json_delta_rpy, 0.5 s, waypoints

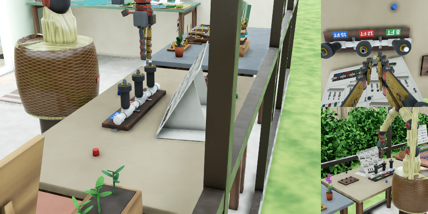R 467 -255 229, 1 1 -100, 27 96 1, 11. Base. Camera 667 -1770 633, -8 92 -38, 100 9 -1

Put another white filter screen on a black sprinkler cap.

{"arm": {"position": {"x": -25.2, "y": -29.6, "z": 6.1}, "rotation": {"roll": -0.5, "pitch": 0.5, "yaw": 0.0}, "grip": 0.07}}
